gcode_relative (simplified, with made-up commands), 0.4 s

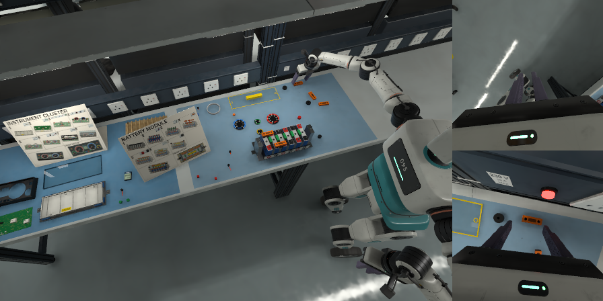R 333 -809 813, 8 -23 -97, -95 -32 0, 85. L 334 341 1064, 0 0 -100, 88 -48 0, 22. Base. Camera 791 388 2004, 3 -48 -87, -100 0 -3

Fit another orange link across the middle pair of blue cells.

T1 G91 G1 X-6.0 Y-15.4 Z-2.8 A-0.4 B0.0 C0.2 S85.0
